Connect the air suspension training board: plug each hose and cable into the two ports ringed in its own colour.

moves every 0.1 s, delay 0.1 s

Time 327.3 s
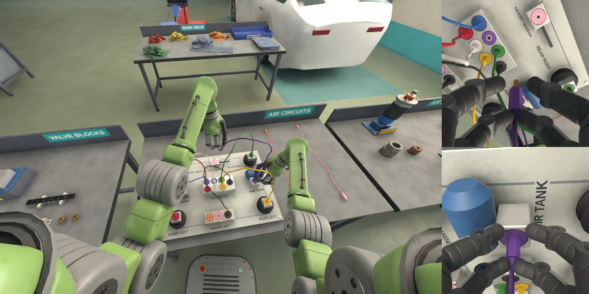C552 R548684343458591497512503401019t519483647i518518647m482504642r482487646e556623271 L497635358518598493540499592019t518518647i518483646m482491646r482510646e464592292

R499500499
R500496500m500499499
R500496499m500498498
Rm500495495
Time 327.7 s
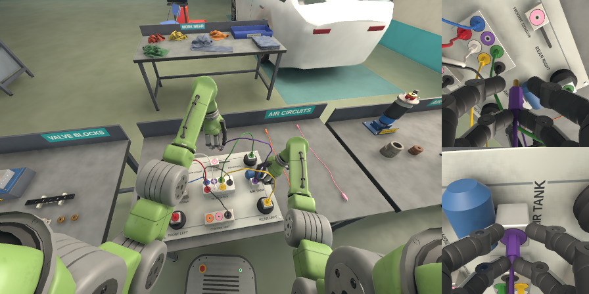C553 R548682341459591495512500401019t519483647i518518647m482505645r482488647e555622269 L497635358518598493540500592019t518518647i518483646m482491646r482510646e464591290

R499498498500500499500m500491493r500513494
Rm500487492
Rm500484491
hold
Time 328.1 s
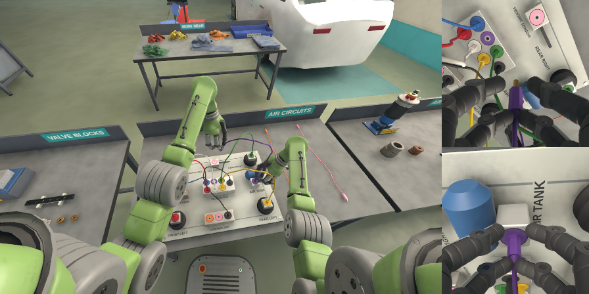C553 R548682341460592495512500401019t519483647i518518647m482506643r482490646e555622269 L497635357518598493540500592019t518518647i518483646m482491646r482510646e464591289

Rt500501500i500499500m500505503r500504498
Rt500499500i500500499m500515504r500492500
R500499500i500500499m500518505r500491500
R502495500t500499500i500501500m500514503r500490500
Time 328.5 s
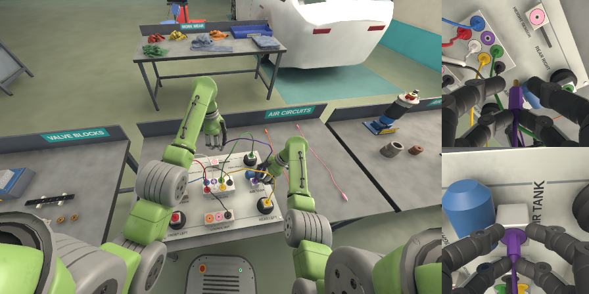C553 R548682341460592495512500401018t519483647i518517647m482509645r482488646e555622269 L497635357518598493540500592019t518518647i518483646m482491646r482510646e464591289

R505488500m500503500r500496500
R509476501i500500501m500498499r500501500
R512466502500499499500m500496499
R512459504500498498500 L499499499500501500500
